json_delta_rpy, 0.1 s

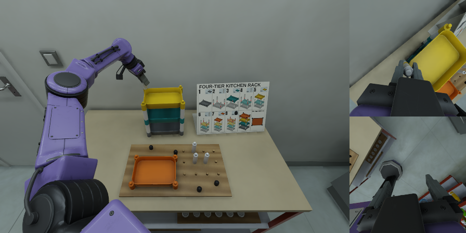R 373 -453 474, 0 0 -100, 0 -100 0, 94. L 600 627 293, 42 -10 -90, -21 -98 2, 24. Base. Head 38 44. Camera 117 51 733, 57 44 -69, 61 -79 0

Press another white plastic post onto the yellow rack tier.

{"left": {"grip": 0.00}}
